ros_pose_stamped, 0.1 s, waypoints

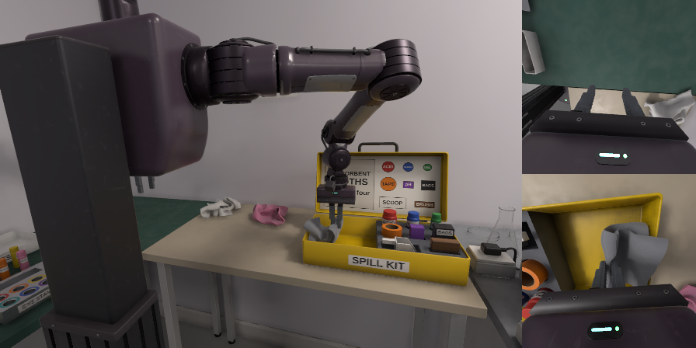R 383 -411 94, -1 0 -100, 9 100 0, 9. L 430 307 182, 0 0 -100, 100 -10 0, 50. Base. Camera -461 -422 450, 94 27 -22, 27 -96 -5
right_pose: {position: {x: 0.3827, y: -0.4107, z: 0.0945}, orientation: {x: -0.043, y: -0.999, z: 0.001, w: 0.003}}
right_gripper: {position: 0.0089}
left_pose: {position: {x: 0.4297, y: 0.3075, z: 0.1823}, orientation: {x: 0.741, y: 0.671, z: 0.002, w: 0.001}}
left_gripper: {position: 0.0499}
base: {forward: 0.0000, left: 0.0000, turn_left: 0.000}

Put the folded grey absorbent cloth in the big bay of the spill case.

right_pose: {position: {x: 0.3815, y: -0.4320, z: 0.0776}, orientation: {x: -0.043, y: -0.999, z: 0.003, w: 0.002}}
right_gripper: {position: 0.0060}
left_pose: {position: {x: 0.4300, y: 0.3083, z: 0.1815}, orientation: {x: 0.742, y: 0.670, z: 0.004, w: 0.003}}
